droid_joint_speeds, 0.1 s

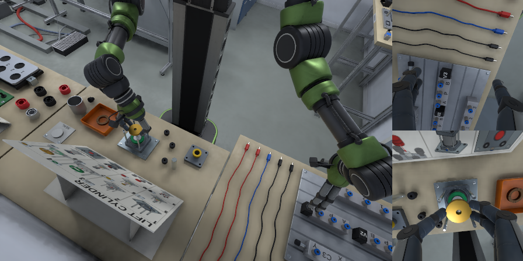R joints -19 4 87 36 -75 111, 471 -22 104, -1 -3 -100, -11 -99 3, 40, tips 0 -28 145, 12 28 146, -12 29 146. L joints 41 33 51 -27 -113 -45, 442 594 139, 0 0 -100, -100 0 0, 126, tips 0 75 145, 12 -74 147, -12 -74 147. Torso joints 845. Base. Camera 807 267 726, -56 -12 -82, -35 93 10

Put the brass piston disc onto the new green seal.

[-0.01, 0.01, -0.06, 0.01, 0.05, -0.02, 0.80, 0.000, 0.000, 0.000, 0.000, 0.000, 0.000, 0.000, 0.000, 0.000, 0.00, -0.01, 0.01, 0.00, 0.00, 0.00, 0.00, 0.000, 0.000, 0.000, 0.000, 0.000, 0.000, 0.000, 0.000, 0.000, 0.000, 0.000, 0.000, 0.00]
